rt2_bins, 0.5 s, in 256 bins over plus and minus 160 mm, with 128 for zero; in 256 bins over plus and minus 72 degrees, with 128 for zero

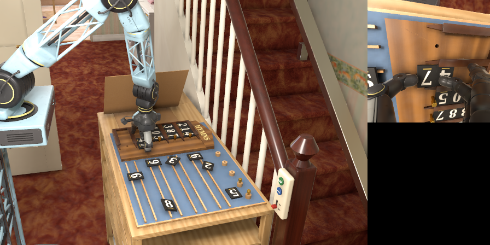R 533 153 35, -1 16 -99, -12 98 16, 45, tips 0 -35 158, 30 100 174, 0 32 161, -30 100 174. Camera 387 -1372 936, 18 87 -46, 98 -19 3

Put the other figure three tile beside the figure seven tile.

0 125 150 128 128 128 128 179 128 128 128 128 139 122 128 128 128 128 139 122
